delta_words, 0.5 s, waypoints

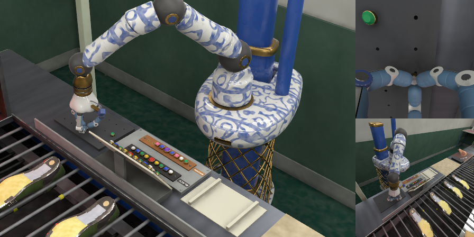R -290 1050 1432, -3 100 4, -96 -1 -29, 8, tips 0 -12 133, 9 6 133, -11 6 132. Base. Camera 1068, 1 57 82, 100 -2 0

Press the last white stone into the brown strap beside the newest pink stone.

R right 82 up 20 near 22 tipright 1 close 8t500507496i491494494m508495495
